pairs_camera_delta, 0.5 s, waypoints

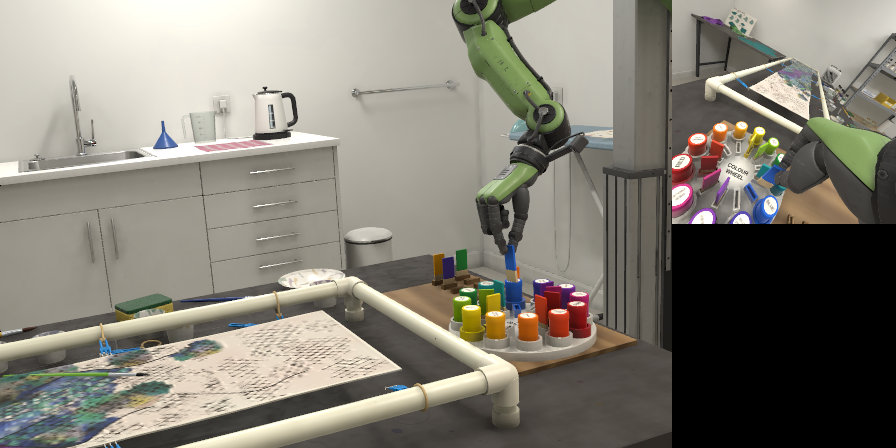R 283 36 1253, 7 100 6, -94 9 -34, 0, tips 15 40 124, 16 55 126, 7 45 66, -10 42 58. Base. Camera 450, -7 -98 -21

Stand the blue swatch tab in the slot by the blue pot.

position x=+9 y=+22 z=-7 rotation rx=+2.9 ry=+20.5 rz=+7.0 thumb thumb_x=+1 thumb_y=+6 thumb_z=-2 index index_x=+1 index_y=-6 index_z=-2 ring ring_x=+0 ring_y=-1 ring_z=+1 | base forward=+0 left=+0 turn_left=+0.0
